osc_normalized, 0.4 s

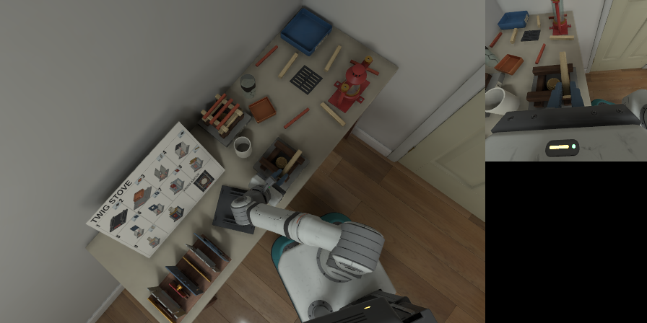R 396 72 116, 34 -73 -59, -90 -43 1, 15. Camera 142 218 1340, 28 -4 -96, -42 -90 -9

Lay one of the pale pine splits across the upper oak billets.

[0.004, -0.001, -0.107, 0.000, -0.015, -0.015, 0.85]
